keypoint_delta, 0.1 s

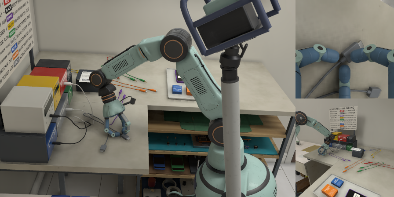R -53 825 1101, 40 85 -36, -27 -26 -93, 19, tips 0 -18 132, 15 9 133, -15 9 133. Base. Camera 1683, 3 51 86, 100 -6 0

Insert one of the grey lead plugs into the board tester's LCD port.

R501509499501501504498499496t500499500i500500500m500500500 B500500500
